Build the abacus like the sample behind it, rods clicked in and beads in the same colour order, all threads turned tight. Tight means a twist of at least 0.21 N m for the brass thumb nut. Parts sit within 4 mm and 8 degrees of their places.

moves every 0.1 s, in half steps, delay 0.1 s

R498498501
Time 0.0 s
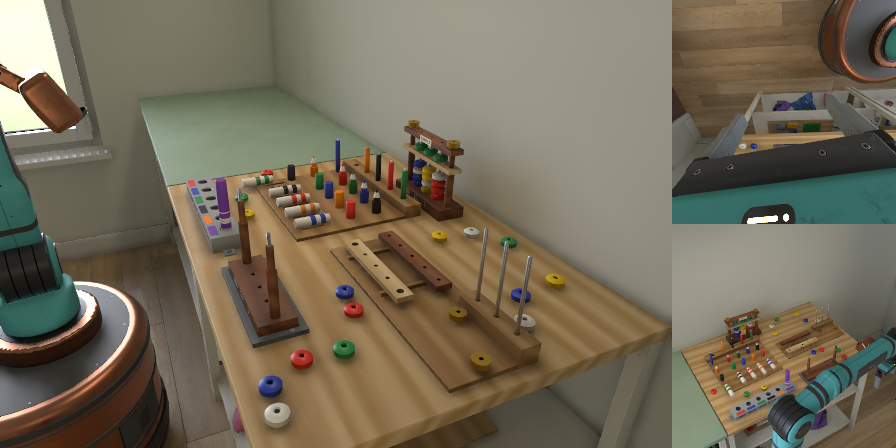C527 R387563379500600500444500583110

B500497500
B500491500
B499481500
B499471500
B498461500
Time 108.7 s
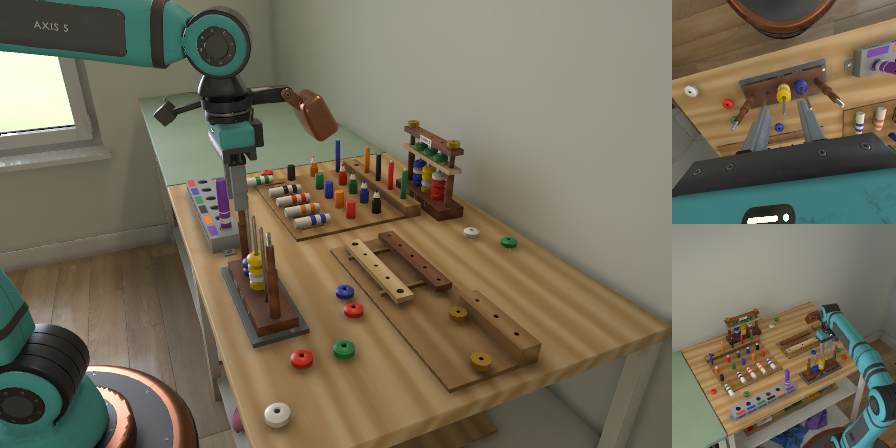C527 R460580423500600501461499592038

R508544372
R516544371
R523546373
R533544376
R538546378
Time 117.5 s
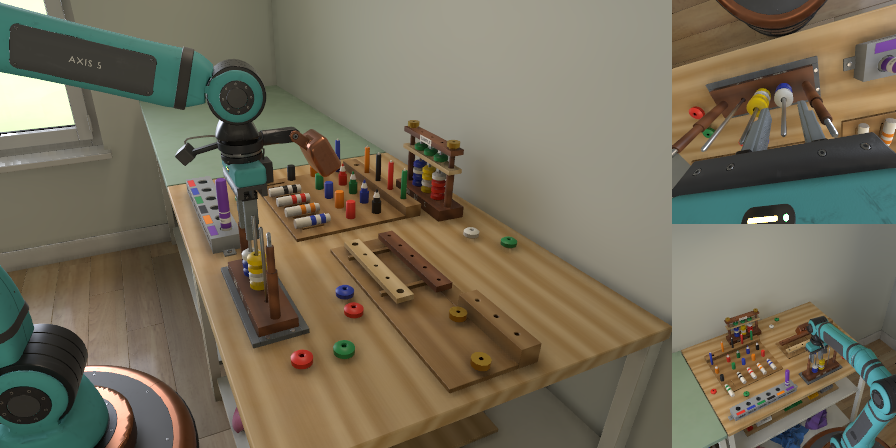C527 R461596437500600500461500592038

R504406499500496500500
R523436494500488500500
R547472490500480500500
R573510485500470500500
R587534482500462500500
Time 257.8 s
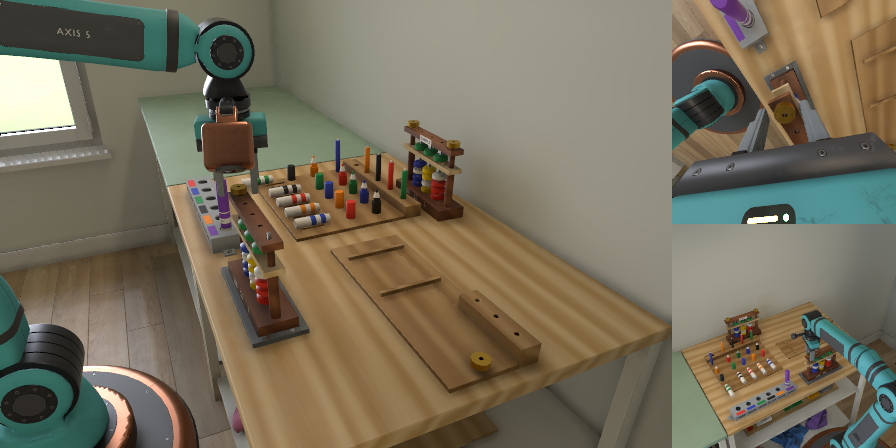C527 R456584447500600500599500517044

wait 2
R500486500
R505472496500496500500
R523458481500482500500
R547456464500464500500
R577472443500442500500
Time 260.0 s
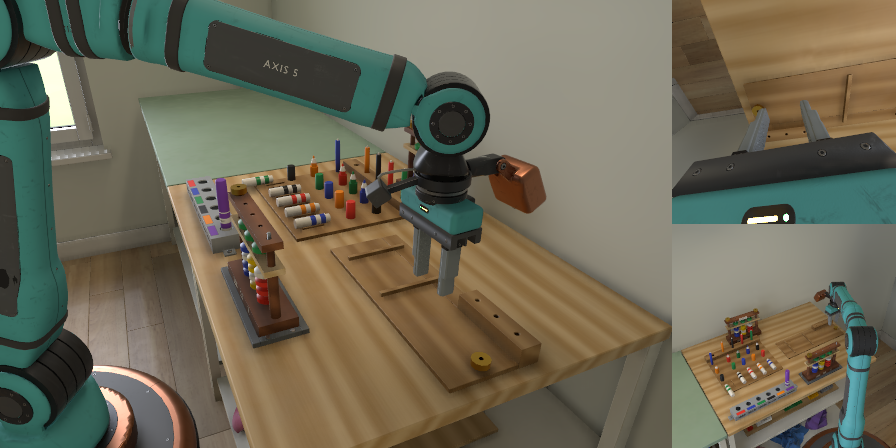C527 R533597393500600500449500586044

R562566455500454500500
R537562472499472498500
R515546488499486498500
R503530497
R497514499
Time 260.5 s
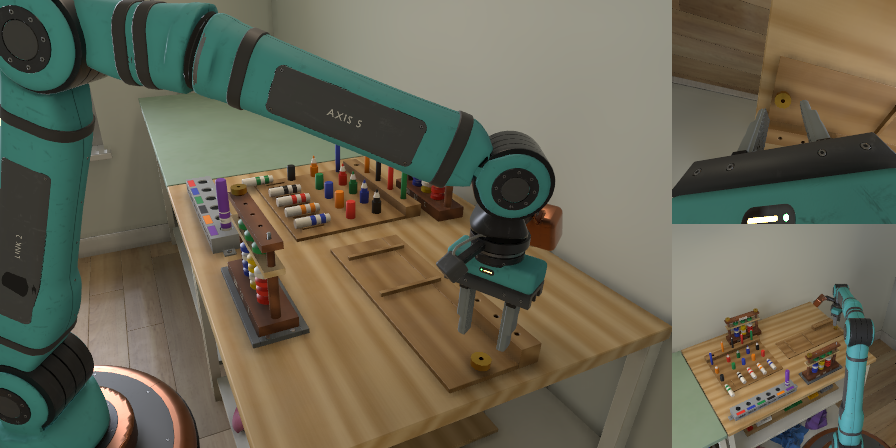C527 R547611383499600500423500564044

hold
hold
hold
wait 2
R501508502
R501518504
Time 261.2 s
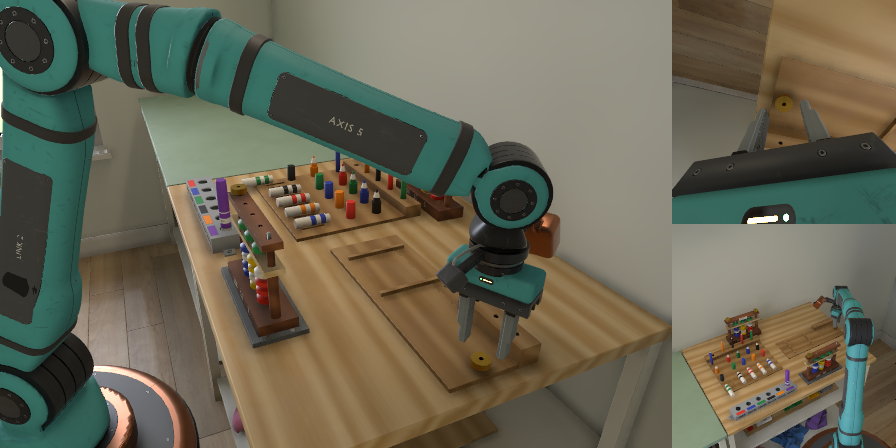C527 R547614383500600500423500563044

R501530504
R499534503
R498530501
R498524501
R498514501
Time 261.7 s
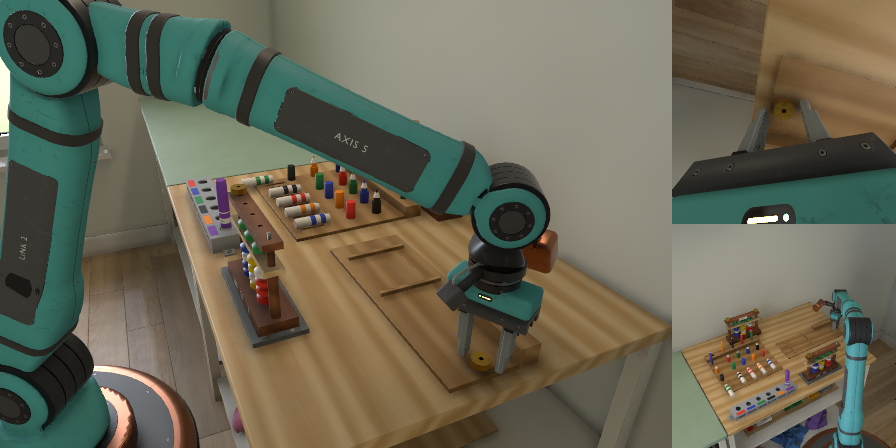C527 R547621383500600500423500563044

R498508501
hold
hold
R497496499500500500460
R497496499500500500460
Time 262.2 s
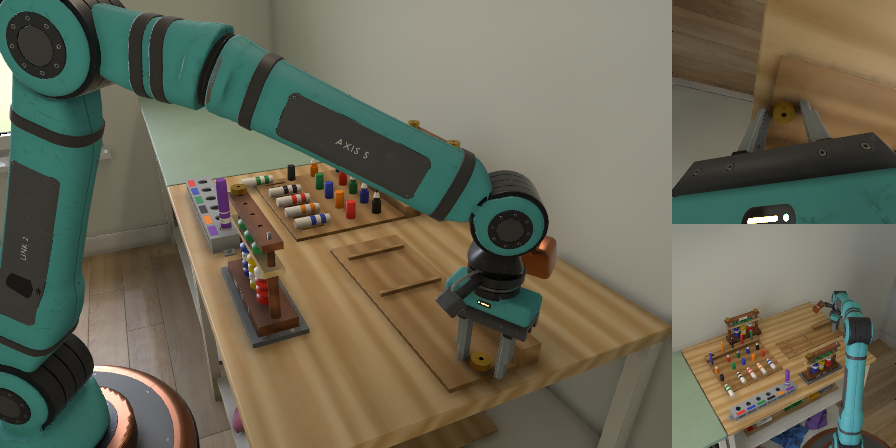C527 R547623383500600500423500563043

R498496501500500500468
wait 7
R496496501
hold
hold
hold
R498482501
R494464502500498500500
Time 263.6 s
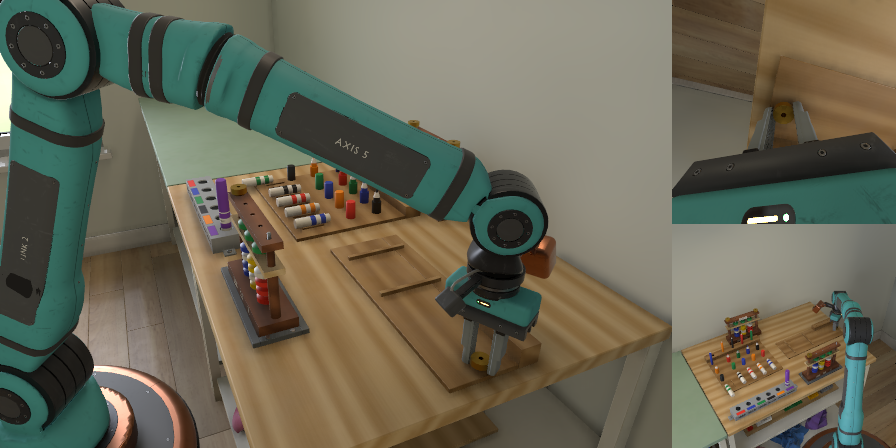C527 R547623383500600500423500563026

R479434505500486500500
R458412513500472500500
R430394523502450499500
R407392531502432499500
R387396536500418500500
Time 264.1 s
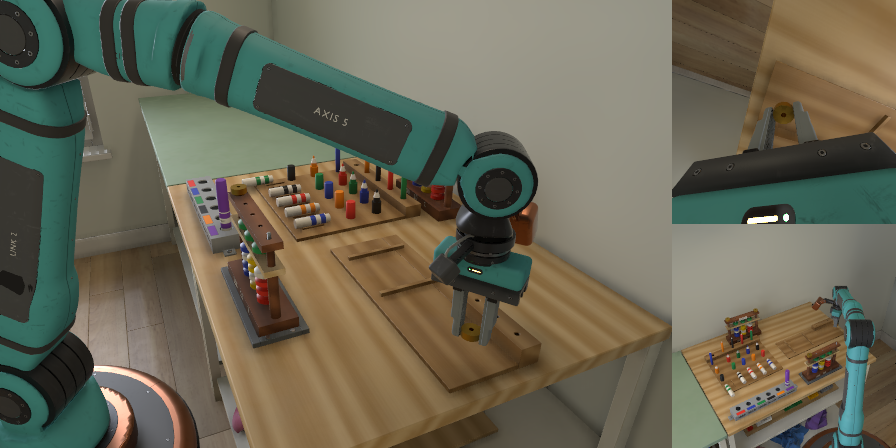C527 R541609385500600500414500550026

R378404539500412500500
R374410540501408502500
R372412539501406502500
R372414539501406502500
R370414540499406503500
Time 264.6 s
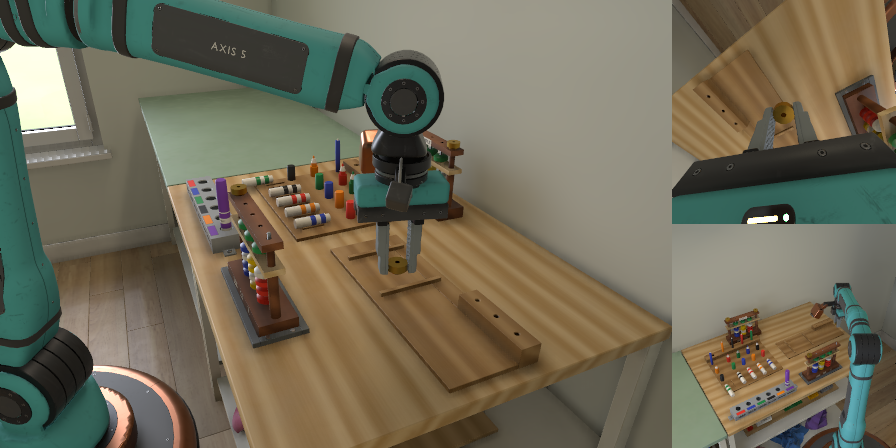C527 R515587394501600500401501484026

R369418542499404503500
R369426542499404503500
R376438540501408502500
R387456536501418502500
R413486529501436502500
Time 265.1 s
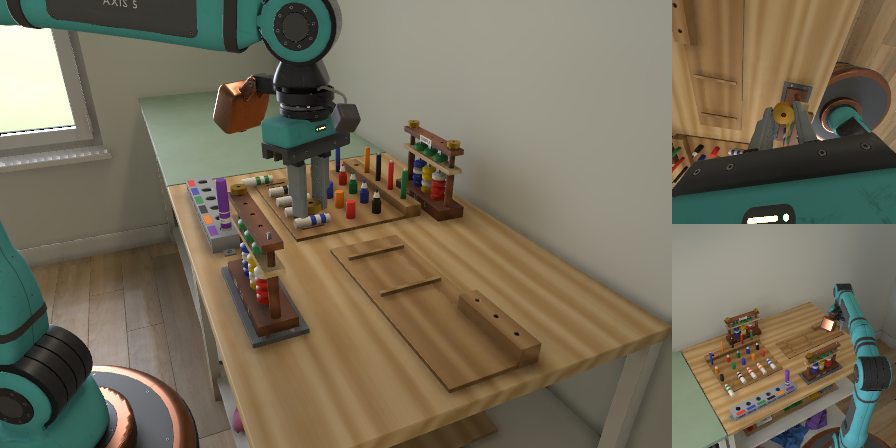C527 R486570402500600500438500421026

R437514520500454500500
R465526510500474500500
R484524503
R494514500
hold
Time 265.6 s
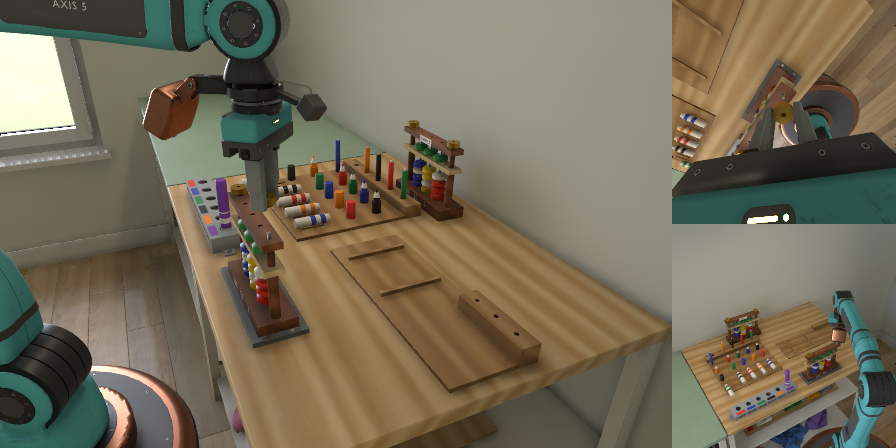C527 R473572407500600500468500405026

R498500501
hold
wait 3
R497500499
R499506498
R500510500
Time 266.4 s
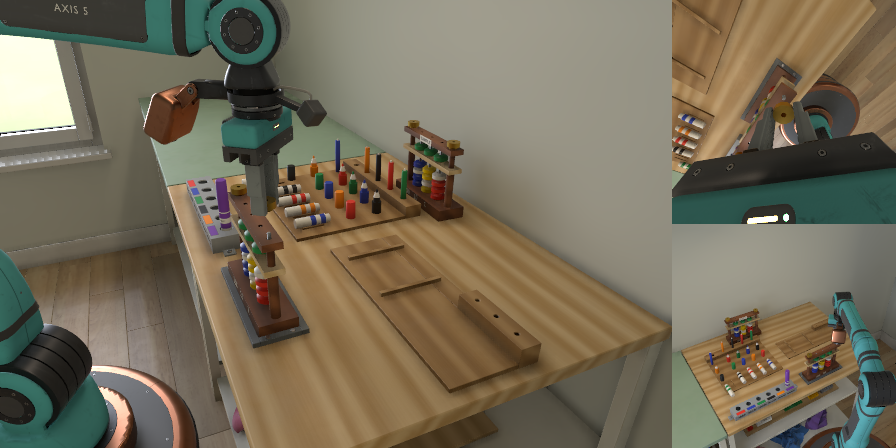C527 R473573407500600500468500405026

R498510501
R498510501
R497510499
R498512501
R498510501
